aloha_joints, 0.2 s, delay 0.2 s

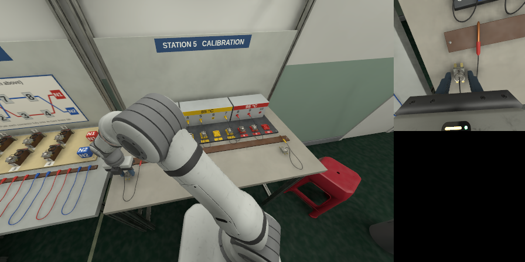R joints -68 37 97 0 47 59, 267 524 24, 0 0 -100, 16 -99 0, 40. Torso joints 405. Base. Head 5 46. Camera 4 157 637, 69 6 -72, 9 -100 0
[-1.194, 0.639, 1.689, 0.002, 0.813, 1.036, 0.36, 0.405, 0.000, 0.000, 0.000, 0.089, 0.808]

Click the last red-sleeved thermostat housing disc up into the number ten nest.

[-1.194, 0.639, 1.689, 0.002, 0.814, 1.036, 0.13, 0.405, 0.000, 0.000, 0.001, 0.089, 0.808]
